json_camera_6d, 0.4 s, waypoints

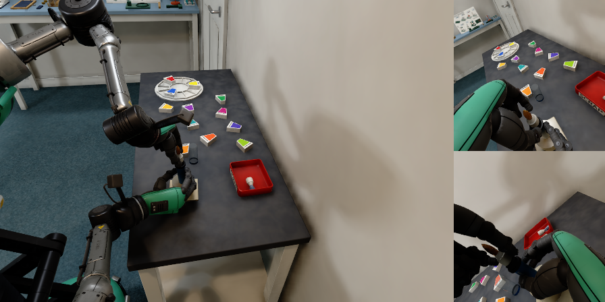R -120 58 743, 16 -52 84, 98 18 -7, 16, tips 15 30 124, 25 60 126, 5 62 126, -10 43 55, -22 42 51. L -121 11 716, 25 69 68, 4 69 -72, 18, tips 15 -24 124, 16 -69 125, 6 -44 74, -10 -40 66, -21 -39 59. Camera 1409, 4 -76 -65
{"right": {"position": [-0.120, 0.058, 0.743], "rotation": [0.115, -0.833, -0.541, 0.981, 0.182, -0.073], "gripper": 0.016, "thumb": [0.015, 0.030, 0.124], "index": [0.025, 0.060, 0.126], "middle": [0.005, 0.062, 0.126], "ring": [-0.010, 0.043, 0.055], "little": [-0.022, 0.042, 0.051]}, "left": {"position": [-0.121, 0.011, 0.716], "rotation": [0.967, -0.209, -0.142, 0.045, 0.694, -0.719], "gripper": 0.018, "thumb": [0.015, -0.024, 0.124], "index": [0.016, -0.069, 0.125], "middle": [0.006, -0.044, 0.074], "ring": [-0.010, -0.040, 0.066], "little": [-0.021, -0.039, 0.059]}}

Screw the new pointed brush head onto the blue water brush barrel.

{"right": {"position": [-0.120, 0.058, 0.744], "rotation": [0.103, -0.836, -0.538, 0.982, 0.173, -0.081], "gripper": 0.001, "thumb": [0.017, 0.057, 0.114], "index": [0.021, 0.043, 0.119], "middle": [0.005, 0.053, 0.122], "ring": [-0.011, 0.042, 0.056], "little": [-0.022, 0.042, 0.051]}, "left": {"position": [-0.121, 0.013, 0.717], "rotation": [0.968, -0.205, -0.142, 0.042, 0.694, -0.719], "gripper": 0.014, "thumb": [0.015, -0.027, 0.124], "index": [0.015, -0.066, 0.125], "middle": [0.006, -0.044, 0.074], "ring": [-0.010, -0.040, 0.066], "little": [-0.021, -0.039, 0.059]}}
